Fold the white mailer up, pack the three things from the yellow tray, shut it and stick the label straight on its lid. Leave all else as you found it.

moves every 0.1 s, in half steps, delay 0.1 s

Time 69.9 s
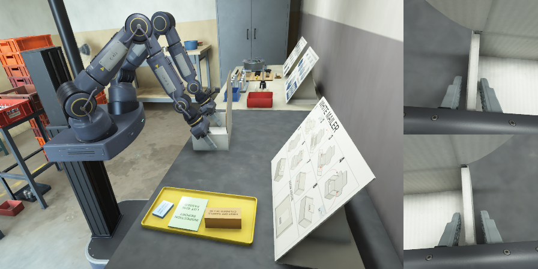C527 R506631471551585491483501402034e444510482 L516631528552585490482500402034e458508542

hold
R496500500 L496498500
R490488501 L492488502
R484472502 L484472502
R479452503 L478454505
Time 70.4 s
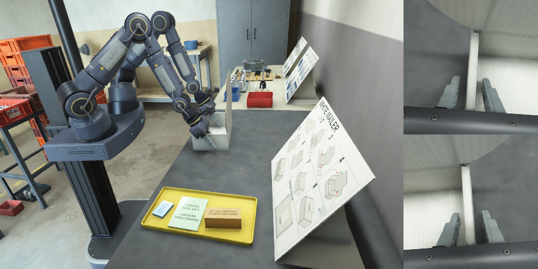C527 R504630472552585491483501402034e441507483 L515629528552585490482499402034e456505543

R473440504 L473440504
R469432504 L469430504
R468430498 L470428507501504503497
R469448470 L485434516504524512500
R471468441 L501442532509546523500
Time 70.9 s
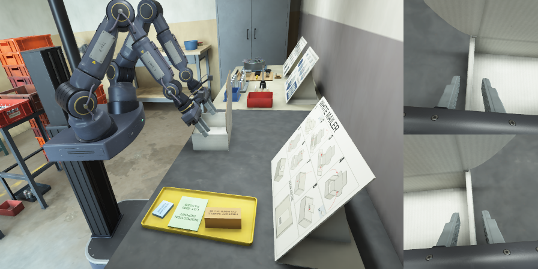C527 R498614472553585491483501402034e429496484 L508614529552585489481499402034e444494545

R471474412 L514438552511558526500
R467474400499498502540 L519432567510558528500e487498582
R466480390496482507540 L522430576512560529500e501510560
R472492392491462513540 L521440571510558528500e520522539
R482502395489452517540 L516456556510554525500
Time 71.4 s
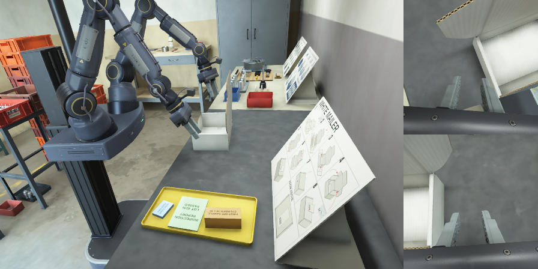C527 R489607450551586493488499401034e424486458 L512596544522595479436498423031e438491565

R487506399485448519540 L510468540510552525500
R490508398484442521540e488520390 L503482521507536519500
R488510397485436524529e493526405 L499494509503514507500
R485510390485432524500e498532418
R485512383484428525500 L497500501500500500500
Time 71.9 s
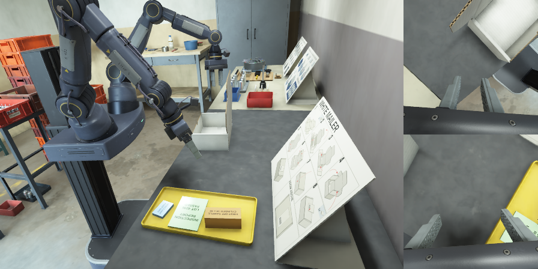C527 R486608422534594504541489409101e420490424 L515589554498598482413489451031e445496568

R487514384484430525500
R487514387484432525500
R487510399485436524500 L498500499
R489508414484440521500
R493506445489458514500
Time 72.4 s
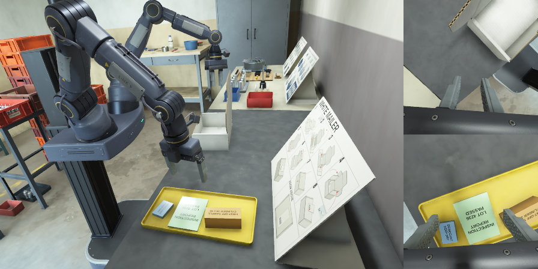C527 R482611391508600505589495455102e423500409 L515589553498598482413489451031e445496568

R495502478
R498498496499496502500
R499498502
hold
R499512502
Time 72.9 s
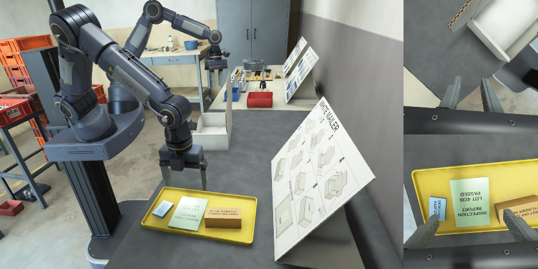C527 R481612384500600501596500473102e425503407 L515589553498598482413489451031e445496568

R498534499498500499500
R500552496
R500558496
R500560496
R499560497
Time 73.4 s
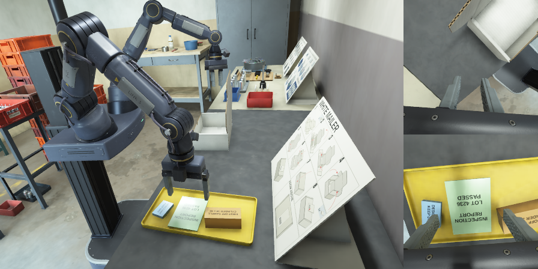C527 R482622383500600500596500473102e430508405 L515589553498598482413489451031e445496568

R498554499
R498540499
R498524499
R497522501
R494522501502500504478
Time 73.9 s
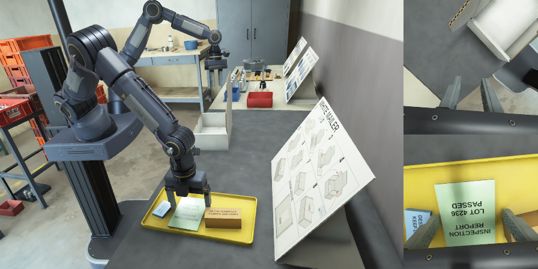C527 R482633383503600499596497473101e434515402 L514589554498598482413489451031e446496568

R491522503
R488520504
R485520505
hold
R488522504505500510500
